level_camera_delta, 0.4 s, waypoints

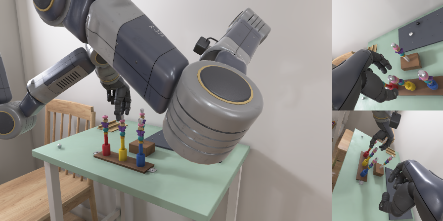R 61 149 626, -11 99 13, -63 -17 75, 14, tips 17 27 106, 17 67 108, 6 44 74, -10 40 66, -21 39 59. L -139 217 760, 0 100 3, -14 3 -99, 45, tips 15 -14 125, 24 -76 126, 6 -74 126, -10 -40 66, -21 -40 59. Base. Camera 391, 1 26 97, 100 -2 0

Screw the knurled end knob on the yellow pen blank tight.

R500500500500500500501t500500500i500500500m500500500r500500500l500500500 L499505500500500500484t500492500i500511499m500509499r500500500l500500500 B500500500
